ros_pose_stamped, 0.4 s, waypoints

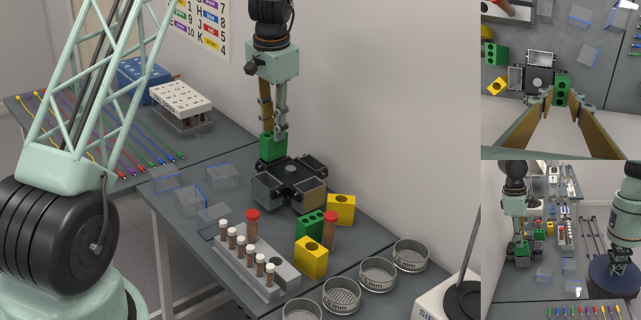R 718 388 184, 7 0 -100, 0 100 0, 36. Camera -90 -620 913, 48 69 -54, 82 -57 1
pose: {position: {x: 0.7182, y: 0.3882, z: 0.1838}, orientation: {x: -0.002, y: 0.999, z: 0.000, w: 0.036}}
gripper: {position: 0.0364}

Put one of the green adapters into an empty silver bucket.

pose: {position: {x: 0.7183, y: 0.3881, z: 0.1701}, orientation: {x: 0.005, y: 0.999, z: -0.002, w: 0.036}}
gripper: {position: 0.0277}
